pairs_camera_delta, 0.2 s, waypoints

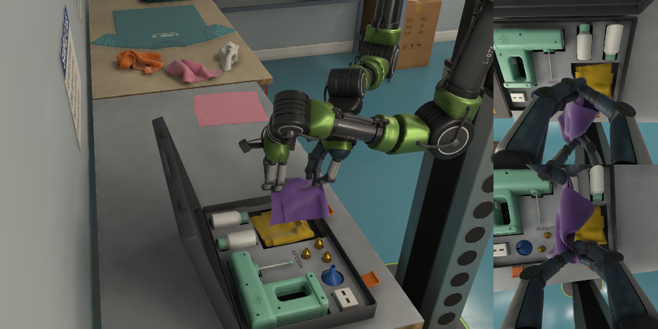R 165 34 1185, -36 77 53, -26 -63 73, 0, tips 0 -10 144, 12 5 148, -12 10 146. L 54 52 1152, -10 85 52, -17 -53 83, 0, tips 0 13 143, 12 6 143, -12 -2 144. Base. Camera 884, 0 -83 -56

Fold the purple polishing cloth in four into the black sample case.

R: position x=+0 y=+5 z=+4 grip=-1 thumb thumb_x=+0 thumb_y=+8 thumb_z=-3 index index_x=+0 index_y=-12 index_z=-5 middle middle_x=+0 middle_y=-6 middle_z=-2 | L: position x=-1 y=+5 z=+4 thumb thumb_x=+0 thumb_y=-4 thumb_z=-1 index index_x=+0 index_y=+3 index_z=-1 middle middle_x=+0 middle_y=+2 middle_z=-1 | base forward=+0 left=+0 turn_left=+0.0
